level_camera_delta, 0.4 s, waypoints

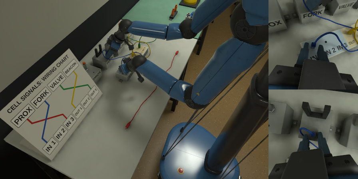R -158 801 968, -49 87 5, 10 0 99, 26. L -69 817 859, -39 71 58, 83 0 56, 26. Base. Camera 886, -1 76 65, 100 1 0

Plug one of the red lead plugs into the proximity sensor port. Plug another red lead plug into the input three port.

R528444498501500500500 L520452467499500500500 B501500500
